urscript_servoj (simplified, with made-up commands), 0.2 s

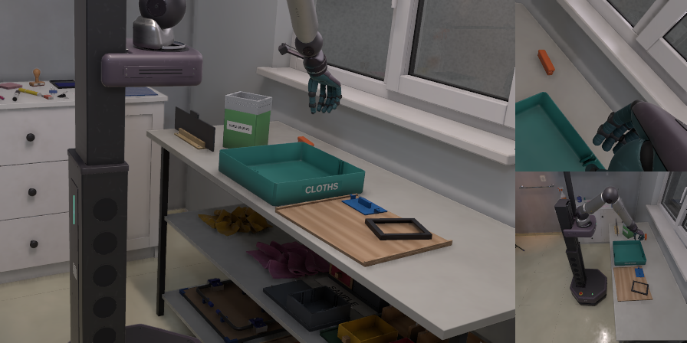R joints 34 55 35 107 15 -5 -59, 563 34 230, 0 4 -100, 90 44 2, 23, tips 15 28 124, 21 65 125, 4 67 125, -13 68 122, -28 70 109. Torso joints 882. Base. Camera -488 -1629 660, 44 84 -31, 90 -44 7
servoj([0.5900, 0.9603, 0.6182, 1.8690, 0.2661, -0.0797, -1.0360])
rq_move(193)
set_thumb([0.015, 0.028, 0.124])
set_index([0.021, 0.065, 0.125])
set_middle([0.004, 0.067, 0.125])
set_ring([-0.013, 0.068, 0.122])
set_little([-0.028, 0.070, 0.109])
set_torso([0.882])
set_base([0.000, 0.000, 0.0000])

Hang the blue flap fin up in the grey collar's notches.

servoj([0.7408, 0.9896, 0.6382, 1.8175, 0.1962, 0.0028, -1.0717])
rq_move(187)
set_thumb([0.015, 0.026, 0.124])
set_index([0.021, 0.067, 0.125])
set_middle([0.004, 0.068, 0.125])
